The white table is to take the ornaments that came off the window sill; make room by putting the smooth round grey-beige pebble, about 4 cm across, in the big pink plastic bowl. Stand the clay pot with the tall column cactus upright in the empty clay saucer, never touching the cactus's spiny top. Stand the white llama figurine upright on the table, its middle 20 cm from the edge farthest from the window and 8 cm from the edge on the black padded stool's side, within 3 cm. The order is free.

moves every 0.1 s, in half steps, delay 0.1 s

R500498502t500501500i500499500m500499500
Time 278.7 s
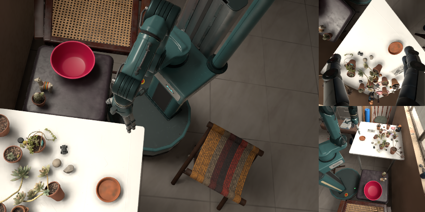C566 R518757344500600500566500425106t500437622i510562623m490562623e540684395

R490506498500504500500t500509500i500491500m500491500
R474516490498508500500t500512500i500488500m500488500
R454528478498514500500t500511499i500489499m500489499
R436538470498520502500t500508499i500490499m500490499
R424546464498526504500t500506500i500489500m500489500
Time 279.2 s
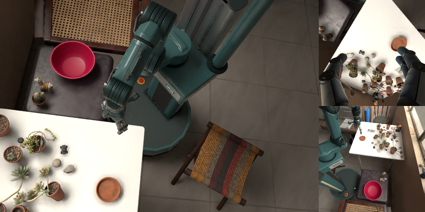C566 R513760341500600500562500421088t500448623i510551623m490551623e536684390

R420548460498526504500t500506500i500488500m500488500
R420550458498526502500t500506500i500488500m500488500
R418550460498528504500t500507500i500489500m500489500
R418550460496528504500t500508500i500495500m500495500
R418550460496526504500t500509500i500496500m500496500
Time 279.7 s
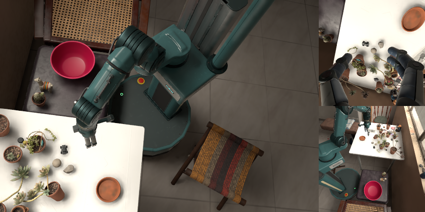C566 R489775329498600500539500408060t500458622i510533623m490533623e522692373

R420548460498526504500t500509500
R424546462498526504500t500501500i500496500m500496500
R436538468498522504500t500511498i500489498m500489498
R452528478498516504500t500504500i500497500m500497500
R472516488498510504500t500501500i500503500m500503500
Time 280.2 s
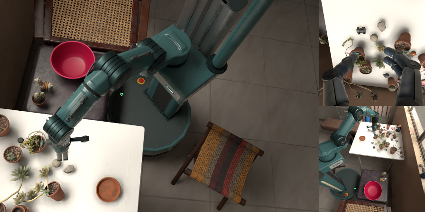C566 R471787320496600500519500402046t500467622i510527623m490527623e509709361

R488506496
hold
hold
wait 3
R502496504
hold
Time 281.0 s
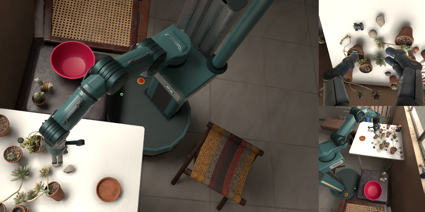C566 R467789318495600499515500401047t500469622i510530623m490530623e507713359

hold
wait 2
R500508502e498514498
R500524502e498530498
R500538504e498542498
R500548504e498548498
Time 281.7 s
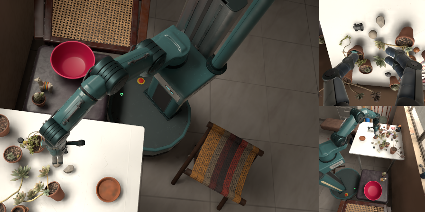C566 R467791318495600499515500401047t500469622i510530623m490530623e507716359

R500550502e498550496
R500546502e498548498
R502540504e498544498
R502540504e500544498
R500540502e500546498
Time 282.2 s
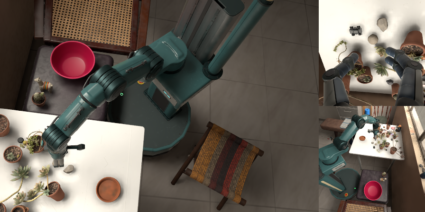C566 R467804318495600499515500401047t500469622i510530623m490530623e506728359

R500534502e500544500
R500520504e500532502
hold
hold
hold
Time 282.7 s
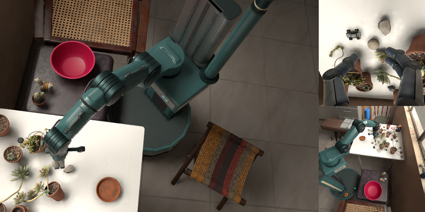C566 R467812318495600499515500401047t500469622i510530623m490530623e507736360

hold
hold
R498510502500494500500
R494522502500486500500
R488540502500480500500
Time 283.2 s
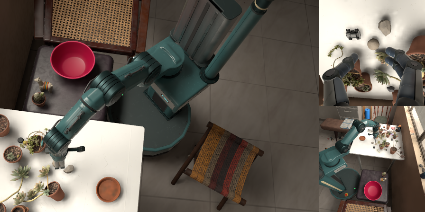C566 R467813318495600499518500402047t500469622i510530623m490530623e506736359

R486554502500480500500
R486558500500486500500
R490554500498492500500
R494540500
R498526502
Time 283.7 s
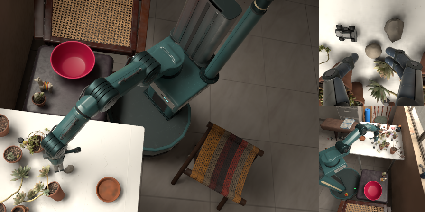C566 R464826317495600499530500405047t500469622i510530623m490530623e502746357

R498516502
R500512502
R500506502
hold
hold
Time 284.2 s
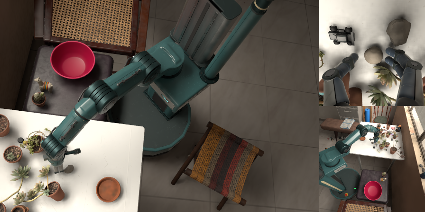C566 R463831317495600498530500405047t500469622i510530623m490530623e501749357

Rt500504500i500496500m500496500
Rt500505500i500495500m500495500
Rt500505500
Rt500505500i500495500m500495500
Rt500505500i500495500m500495500
Rt500505500
Rt500505500i500496500m500496500
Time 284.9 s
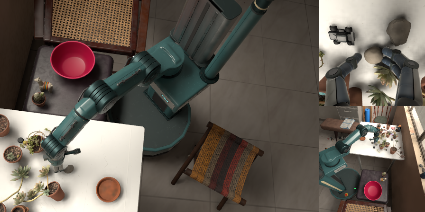C566 R463831317495600498530500405035t500475622i510524623m490525623e501749357

Rt500505500i500496500m500496500
Rt500499500i500496500m500501500
Rt500503499i500499500m500498500
Rt500509497i500495498m500494498
Rt500514495i500492497m500490497
Rt500514495i500490497m500490497
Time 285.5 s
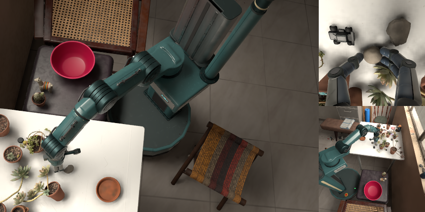C566 R463831317495600498530500405027t500480622i510520623m490521623e501749357

Rt500509497i500493498m500492498
Rt500504499i500497499m500496499
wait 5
Rt500502500i500498500m500498500
R500502502t500499500i500499500m500499500
Rt500499500i500502500m500501500
Rt500497500i500503500m500503500
Ri500503500m500503500
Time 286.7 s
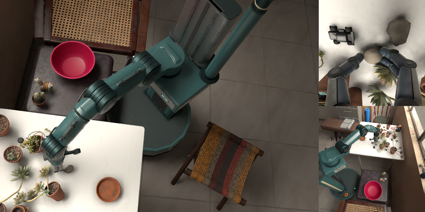C566 R463831317495600498530500405028t500479622i510521622m490522623e501749357

Rt500498500i500502500
R502498502500500500500
hold
R500500502t500498500i500501500
R500502504
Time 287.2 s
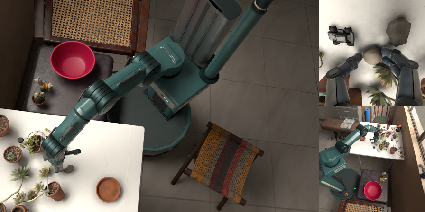C566 R463831317495600498530500405033t500476622i510523623m490524623e501749357

R500502504i500501500
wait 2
Ri500501500
Rm500501500
Rt500504500i500496500m500495500
hold
Rt500504500
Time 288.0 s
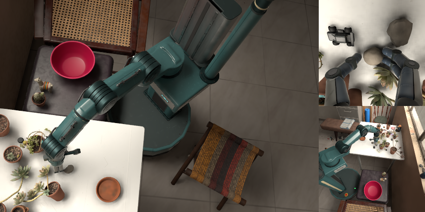C566 R463832317495600498530500405034t500475622i510524623m490524623e501750357

Rt500499500i500496500m500501500
Rt500502499i500499500m500498499
Rt500508498i500496499m500494498
Rt500513496i500493498m500490497
Rt500510498i500494499m500492499
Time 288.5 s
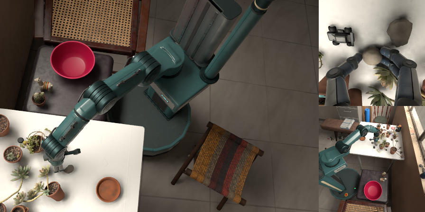C566 R463832317495600498530500405030t500477622i510521623m490522623e501750357

hold
Ri500493498m500492498
hold
Rt500509497
Rm500492498
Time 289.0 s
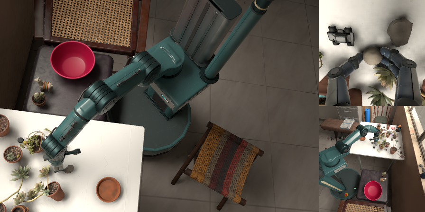C566 R463832317495600498530500405028t500478622i510521623m490521623e501750357

R502490502t500510497i500493498m500491498
R502474504
R510458518500502500500i500492498
R522448542500504500500t500511497
R532450566500504500500
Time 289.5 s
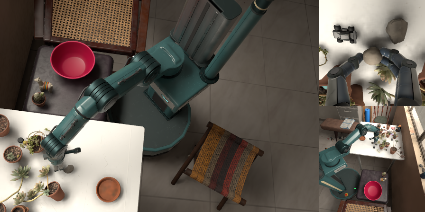C566 R463828318495600498530500405028t500479622i510520623m490521623e502745358

R536458584500506502500t500512496i500491497m500489497
R532470596500506500500
R522480604500506500500t500512496
R510490608
R498500610502502498500
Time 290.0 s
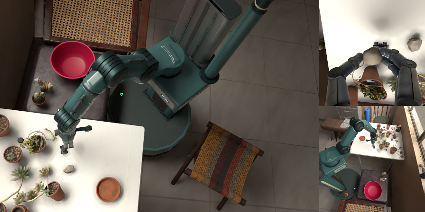C566 R472817340493600498525499403027t500479622i510520623m490521623e508724373

R488510608502502498500
R484520606
R484532602500502498500
R488540598500506500500
R492546596502506500500
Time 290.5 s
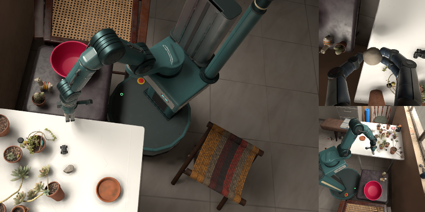C566 R469822368494600498523499403027t500479622i510520623m490521623e503720389

R494550594502508500500
R494554592500510500500
R496554592500510500500
R494552594500512500500
R492552592500516500500
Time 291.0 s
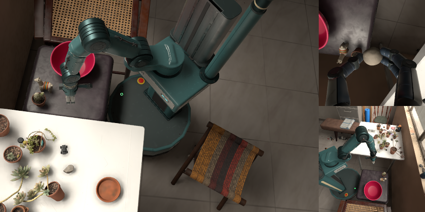C566 R468836393494600499516500401027t500479622i510520623m490521623e491726401

R492552592500518500500
R492550592500518500500
R492550592500520500500
R492552592500522500500
R492552592500522500500
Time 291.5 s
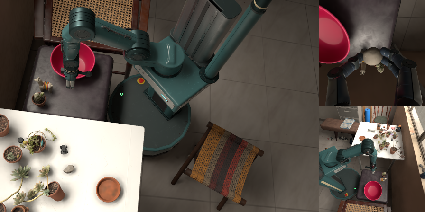C566 R466849416495600500501500400027t500479622i510520623m490521623e480737419

R492552592500522500500
R492552592500522502500
R492552590500522502500
R490550588500522500500
R492548586500520500500
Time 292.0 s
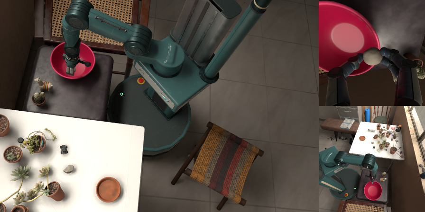C566 R463865443495600501478500402027t500479622i510520623m490521623e477752440

R492550582500518502500
R494554576500516502500
R496554560500514500500
R498548536
R500538514
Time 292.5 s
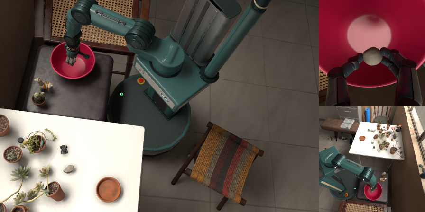C566 R461880464496600501463500407027t500479622i510520623m490521623e480768457

R500518504502502502500
hold
hold
hold
hold
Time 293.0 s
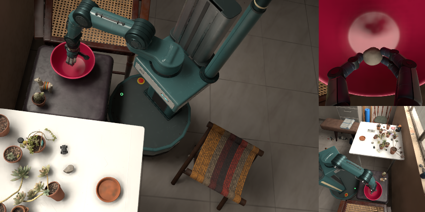C566 R461885466495600502461500408027t500479622i510520623m490521623e481774457

hold
R502500496
hold
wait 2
R500512500
R500526500
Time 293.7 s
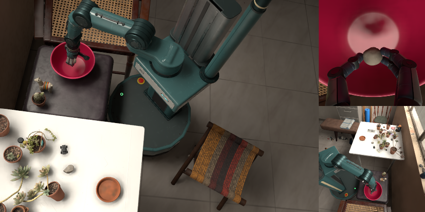C566 R461885465495600502461500408027t500479622i510520623m490521623e481774457

R502534500
R502534500
R502534498
R502530498
R502522500
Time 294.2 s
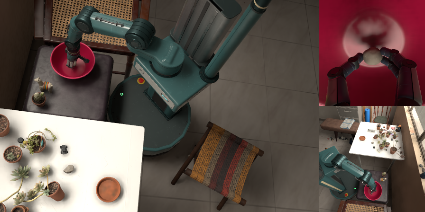C566 R461894466496600502461500408027t500479622i510520623m490521623e483784456

R502514500
hold
hold
hold
R500498500500498500500t500506499i500495499m500494499
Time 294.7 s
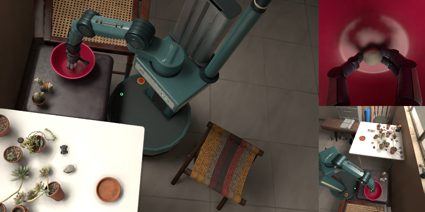C566 R461898465495600502461500408027t500479622i510520623m490521623e484788456

Rt500499500i500499500m500499500
Rt500499500i500502500m500501500
R502496500t500498500i500503500m500503500
R502478498t500497500i500504500m500504500
R502456498t500493500i500508500m500508500
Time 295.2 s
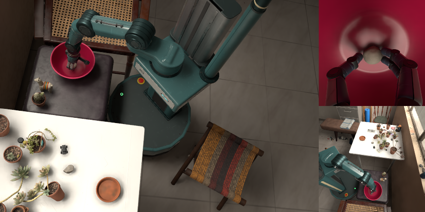C566 R461897466496600502462500408032t500476622i510523623m490523624e484787456

R502434492500498502500t500485500i500516500m500515500
R500418484502496506500t500481500i500519500m500519499
R494414466504488512500t500485500i500515500m500515499
R486420448506480516500
R482434430506474518500
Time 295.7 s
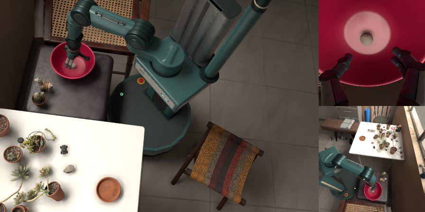C566 R461880462490599504466500406069t500458622i510541623m490541623e479768455

R478452418504474520500
R476472408504480522500t500499500
R476484402504490522500
R476488400502500520500
R474490400502508520500
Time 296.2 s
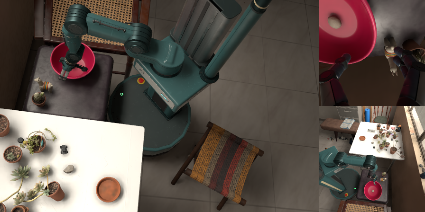C566 R454869440471596505484500401075t500455622i510544623m490545623e475757436

R474490400504514522500
R476490400506518522500
R478490406506518520500
R480492414504514518500
R484494432504508514500
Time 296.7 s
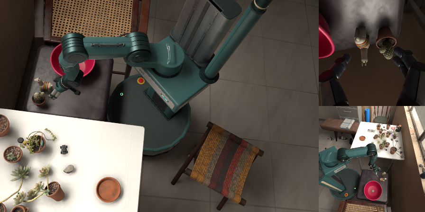C566 R446866411454587515470500404076t500454622i510544623m490545623e475758406

R488494452504502510500
R494496474502500506500
hold
hold
hold
hold
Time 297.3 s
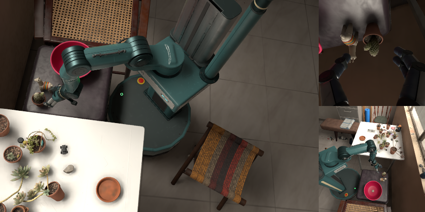C566 R443865402449584517468500405076t500454622i510544623m490545623e477760394

hold
hold
R502500502
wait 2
R500498502
R500502502500500502500
R496520502502500508500
R490542502504500514500
R482560504506500520500
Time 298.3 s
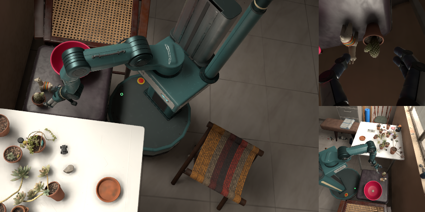C566 R442868403445582518468500405076t500454622i510544623m490545623e477763394

R472572506508500524500
R464576510508500526500
R458572514506500524500
R456558516504498518500
R458542516504498512500
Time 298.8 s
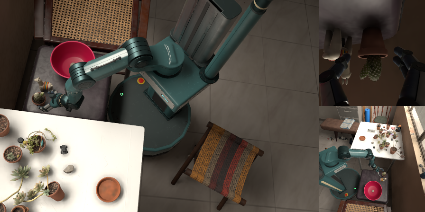C566 R433887405430568524468500405076t500454622i510544623m490545623e482790395

R468524512
R478512506
R488504504
hold
hold
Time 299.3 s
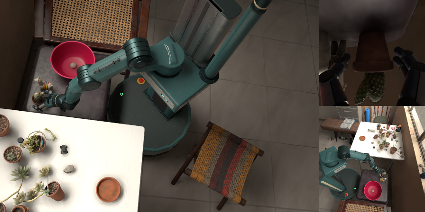C566 R426892407428565524469500405076t500454622i510544623m490545623e488802400

hold
Rt500505500i500495500m500494500
hold
Ri500495500m500494500
Rt500502500i500495500m500494500
Rt500502500i500495500m500494500
Rt500502500i500495500m500499500
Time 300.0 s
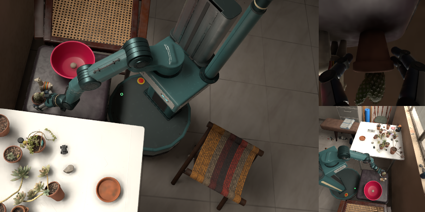C566 R426892408428565524469500405065t500459622i510539623m490539623e488802400

Rt500503500i500495500
Rt500503500i500495500
Rt500503500i500495500
Rt500503500i500499500
Rt500503500i500497500m500496500
Rt500512499i500490499m500489500
Rt500521496i500483497m500483498
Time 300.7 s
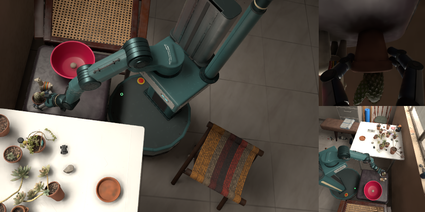C566 R426892408428565524469500405058t500463622i510533623m490537623e488802400

Rt500524495i500481496m500482498
Rt500525494i500479496m500481497
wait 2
Ri500479495m500480496
hold
R502496498
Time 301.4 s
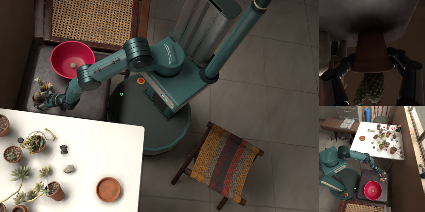C566 R426892408428565524469500405053t500465622i510531623m490534623e488802400

hold
hold
hold
R500480500
R504460498500498502500
R516440486500496502500
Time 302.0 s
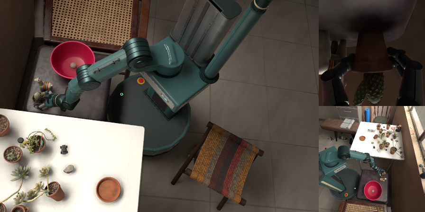C566 R426892407428565524469500405053t500465622i510531623m490534623e486800399

R528424474500494500500
R538414464500492500500
R546410460500490500500
R552410462500490500500
R556412464502488500500
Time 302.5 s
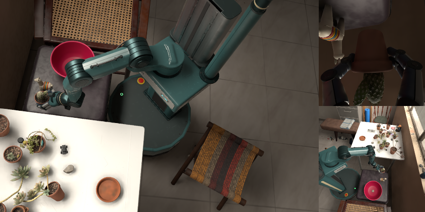C566 R434871400426565519475499403053t500465622i510531623m490534623e479777391

R558412470502490500500
R558410476500492502500e534416464
R558408476500492502500
R558410478500492500500
R558414470502494500500
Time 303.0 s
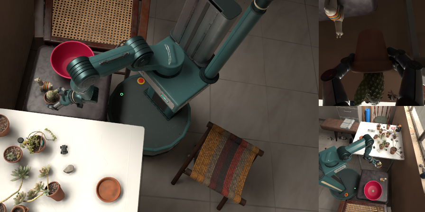C566 R448850392425564512484499401053t500465622i510531623m490534623e486753381

R558418466502496500500
R552430464
R544442464500500502500e568444474
R540448462500500502500e580448492
R548446450e588446502
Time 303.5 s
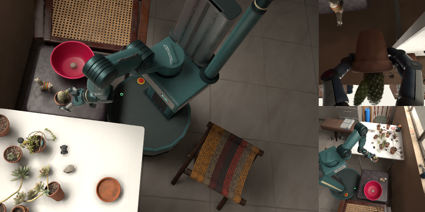C566 R462829384424565509488500401053t500465622i510531623m490534623e502733372

R556444438500498500500e588444498
R560450424e582456498
R558458416500498500500e572470494
R556466412500496500500e560482488
R556472410500494500500e552492480
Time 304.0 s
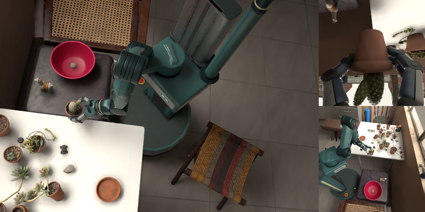C566 R477814365424564508490500401053t500465622i510531623m490534623e524721372

R554480410500492500500e544500472
R554488410500490500500
R552494408500486500500
R552496408500484500500
R552498410498480500500
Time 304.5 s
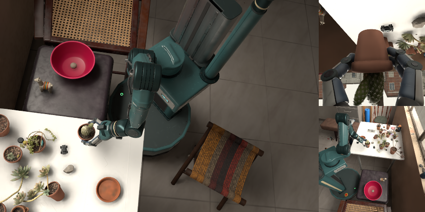C566 R491810342423564503497500400053t500465622i510531623m490534623e536721364

R552502410498476500500
R552504408498474500500
R552504408500472500500
R552502410500470500500
R550504412498468500500
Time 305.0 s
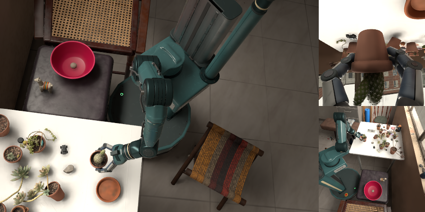C566 R506811313425564485520501402053t500465622i510531623m490534623e546725353

R546510418498468500500
R540518428498472500500
R526528454498480500500
R512530480500490498500
R504518498500496498500
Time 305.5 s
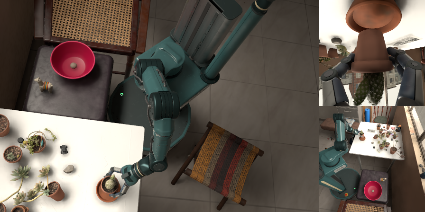C566 R517815293431564467543500410053t500465622i510531623m490534623e551732345

R502506502
hold
hold
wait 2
R498496504
R498496506
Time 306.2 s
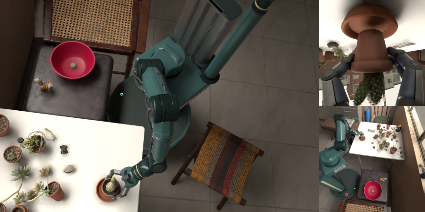C566 R517818292432565466545500411053t500465622i510531623m490534623e552734344

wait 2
R500498502
hold
R500502502
R500508502
R500512502
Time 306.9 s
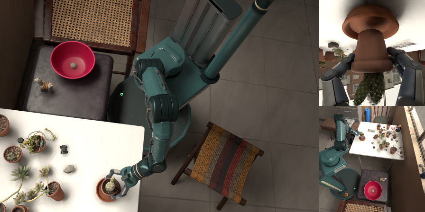C566 R517819292432565466545500411053t500465622i510531623m490534623e551734344

R498514502
R498512502
R500508502
R500504504
hold
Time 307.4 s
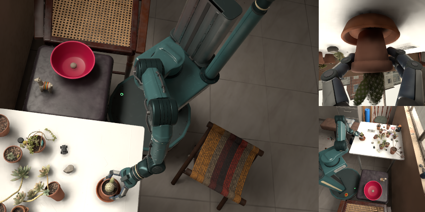C566 R517822292432565466545500411053t500465622i510531623m490534623e551737343

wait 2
R500498502t500512498i500489498m500490499
Rt500499500i500499500m500499500
R502498502500502500500t500499500i500502500m500501500
Rt500498500i500503500m500503500
Rt500498500i500504500m500504500
R502496504498502500500t500493500i500509500m500508500
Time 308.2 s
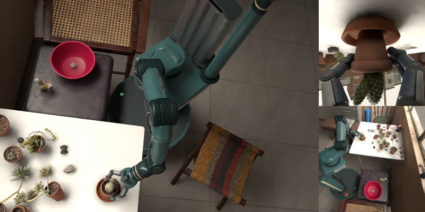C566 R517823292431565467544500410058t500462622i510533623m490536623e552737342

R518488512498500500500t500490500i500511500m500508500
R538478522500498500500t500494500i500508500
R554462532e532468526
R558452540m500501500e532460536
R542462560502502498500
